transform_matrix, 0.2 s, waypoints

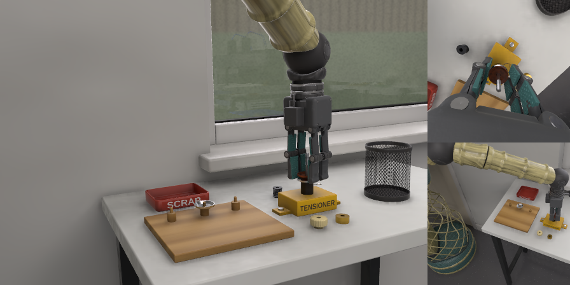R 823 -701 1010, 0 -2 -100, -48 -88 1, 37. Base. Camera -9 -852 1222, 91 38 -18, 38 -92 -4
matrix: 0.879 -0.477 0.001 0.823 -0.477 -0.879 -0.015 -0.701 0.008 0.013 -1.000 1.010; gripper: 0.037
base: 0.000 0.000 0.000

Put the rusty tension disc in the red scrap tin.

matrix: 0.879 -0.477 0.003 0.822 -0.477 -0.879 -0.012 -0.701 0.008 0.010 -1.000 1.011; gripper: 0.032
base: 0.000 0.000 -0.001
